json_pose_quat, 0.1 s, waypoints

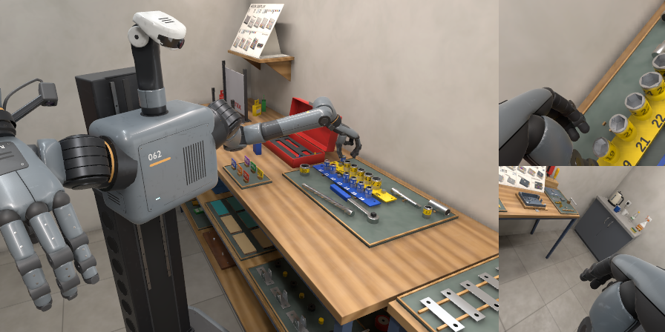R 423 -398 1198, 0 0 -100, 100 0 0, 96, tips 17 -13 122, 29 106 123, 6 107 125, -18 107 121. L 225 741 885, -1 5 -100, -68 -74 -3, 34, tips 16 -21 124, 26 -72 125, 6 -72 125, -13 -41 66. Base. Camera 801 -492 1453, -60 68 -42, 75 66 -2
{"right": {"position": [0.423, -0.398, 1.198], "rotation": [0.000, -0.709, -0.706, 0.002], "gripper": 0.096, "thumb": [0.017, -0.013, 0.122], "index": [0.029, 0.106, 0.123], "middle": [0.006, 0.107, 0.125], "ring": [-0.018, 0.107, 0.121]}, "left": {"position": [0.225, 0.741, 0.885], "rotation": [0.022, -0.932, 0.362, 0.014], "gripper": 0.034, "thumb": [0.016, -0.021, 0.124], "index": [0.026, -0.072, 0.125], "middle": [0.006, -0.072, 0.125], "ring": [-0.013, -0.041, 0.066]}, "base": [0.000, 0.000, 0.000]}

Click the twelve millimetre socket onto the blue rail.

{"right": {"rotation": [0.000, -0.707, -0.707, 0.000]}, "left": {"position": [0.193, 0.786, 0.892], "rotation": [0.028, -0.945, 0.313, 0.092], "gripper": 0.035, "middle": [0.006, -0.073, 0.125]}}
